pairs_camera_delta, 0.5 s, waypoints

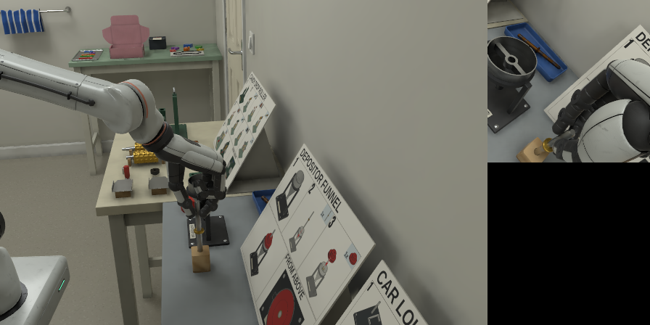R -101 99 1091, 2 92 40, 88 -20 42, 3, tips 21 52 177, 34 76 179, 9 76 178, -14 57 94, -31 56 84. Base. Camera 675, -2 -92 -40

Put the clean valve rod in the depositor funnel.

position x=+0 y=-13 z=-6 grip=-3 thumb thumb_x=+1 thumb_y=+10 thumb_z=-4 index index_x=-1 index_y=-3 index_z=-2 middle middle_x=-1 middle_y=-3 middle_z=-3 ring ring_x=+0 ring_y=+0 ring_z=-7 little little_x=+2 little_y=+1 little_z=-7 | base forward=+0 left=+0 turn_left=+0.0
